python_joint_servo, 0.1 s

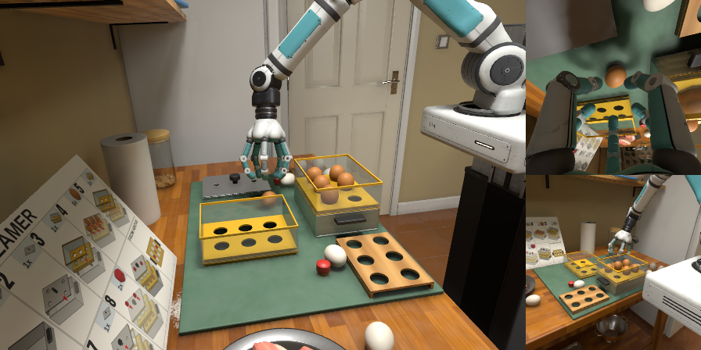R joints 19 39 97 27 48 -149, 614 -99 103, 9 32 -94, -38 89 27, 62, tips 0 -40 146, 37 -12 146, 23 32 147, -23 32 147, -37 -12 146. Torso joints 773. Base. Camera 751 756 459, -14 -91 -38, -99 16 -4
arm.servo_j([0.328, 0.686, 1.699, 0.468, 0.833, -2.604])
arm.gripper.move(0.062)
arm.move_thumb(0.000, -0.040, 0.146)
arm.move_index(0.037, -0.012, 0.146)
arm.move_middle(0.023, 0.032, 0.147)
arm.move_ring(-0.023, 0.032, 0.147)
arm.move_little(-0.037, -0.012, 0.146)
torso.move(0.773)
base.move(0.000, 0.000, 0.000)

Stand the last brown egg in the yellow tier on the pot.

arm.servo_j([0.319, 0.690, 1.697, 0.431, 0.827, -2.586])
arm.gripper.move(0.063)
arm.move_index(0.037, -0.013, 0.146)
arm.move_middle(0.024, 0.032, 0.147)
